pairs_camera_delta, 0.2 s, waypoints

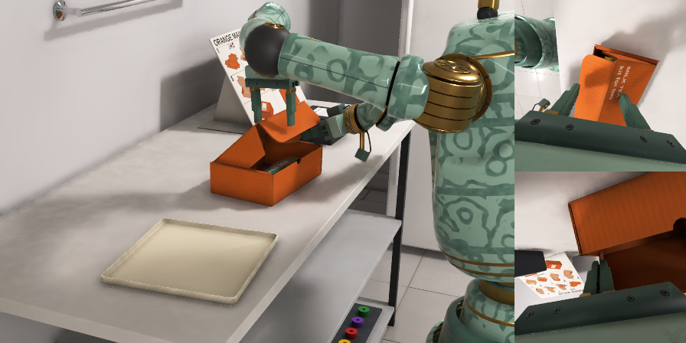R 123 -89 1804, -77 23 60, -55 24 -80, 2. L 38 -117 1654, 6 95 30, -86 -10 50, 72. Base. Camera 632, 1 -94 -34

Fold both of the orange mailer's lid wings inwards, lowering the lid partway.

R: position x=+0 y=+1 z=+1 rotation rx=-0.3 ry=+0.2 rz=-0.6 grip=+10 | L: position x=+0 y=+2 z=+1 rotation rx=+0.1 ry=-0.1 rz=+0.3 grip=-3 | base forward=+0 left=+0 turn_left=+0.0
